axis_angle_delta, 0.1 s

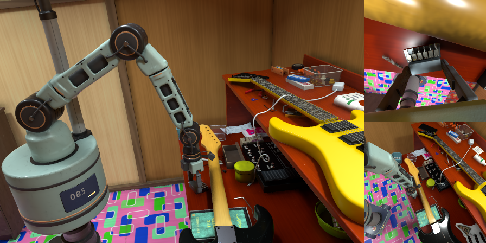R 430 326 19, 0 0 -100, 91 -42 0, 63. Camera 1030 -355 704, -62 67 -41, 76 64 -10

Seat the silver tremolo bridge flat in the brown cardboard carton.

position: 0.3 -0.2 0.0; rotation: 0.19 0.35 -0.92 0.3; gripper: 5.4
